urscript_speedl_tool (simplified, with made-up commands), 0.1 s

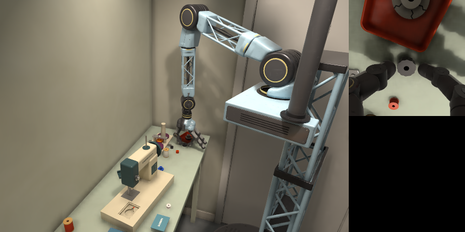R 93 789 1312, -1 100 0, 95 1 -31, 33, tips 0 -29 176, 30 123 159, 0 27 178, -30 125 157. Camera 817, 1 42 91, 100 -3 0

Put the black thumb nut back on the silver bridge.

speedl(in_tool([0.000, 0.000, 0.003, 0.00, 0.00, 0.00]), a=5)
rq_move(237)
set_thumb([0.000, 0.011, 0.000])
set_index([0.000, 0.000, 0.000])
set_middle([0.000, 0.000, 0.000])
set_ring([0.000, 0.000, 0.000])
